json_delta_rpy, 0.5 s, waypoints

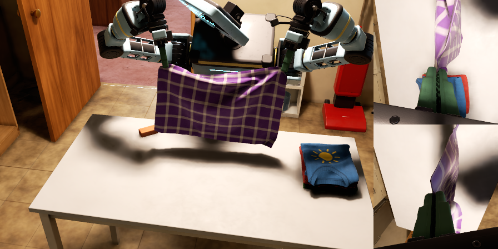R 459 -211 1168, 29 24 -93, -90 -26 -35, 2. L 456 205 1186, 30 -23 -93, -89 27 -35, 2. Base. Camera 1748 111 1813, -81 -16 -56, -18 98 -1

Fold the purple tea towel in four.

{"right": {"position": {"x": 0.0, "y": 0.0, "z": 0.2}, "rotation": {"roll": 0.0, "pitch": -0.1, "yaw": 0.0}}, "left": {"position": {"x": 0.1, "y": 0.0, "z": 0.1}, "grip": 0.04}, "base": {"forward": 0.1, "left": -0.2, "turn_left": 0.0}}
